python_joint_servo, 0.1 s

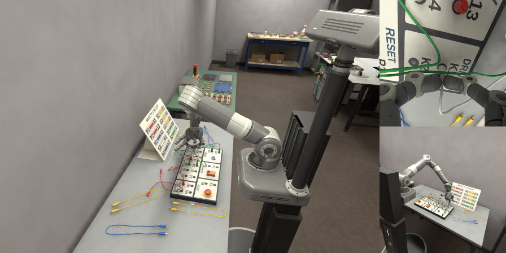R joints -1 60 -56 113 -95 -49 89, 424 -375 920, 2 -14 -99, 99 12 0, 1, tips 0 -14 156, 30 117 163, 0 11 159, -30 118 162. Torso joints 875. Base. Camera 303 886 1844, 10 -85 -51, -99 -13 2
arm.servo_j([-0.024, 1.047, -0.974, 1.972, -1.662, -0.852, 1.561])
arm.gripper.move(0.001)
arm.move_thumb(0.000, -0.014, 0.156)
arm.move_index(0.030, 0.117, 0.163)
arm.move_middle(0.000, 0.011, 0.159)
arm.move_ring(-0.030, 0.118, 0.162)
torso.move(0.875)
base.move(0.000, 0.000, 0.000)

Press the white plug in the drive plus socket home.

arm.servo_j([-0.009, 1.070, -0.950, 1.960, -1.642, -0.837, 1.547])
arm.gripper.move(0.000)
arm.move_thumb(0.000, -0.008, 0.155)
arm.move_index(0.030, 0.120, 0.162)
arm.move_middle(0.000, 0.002, 0.156)
arm.move_ring(-0.030, 0.117, 0.163)
torso.move(0.874)
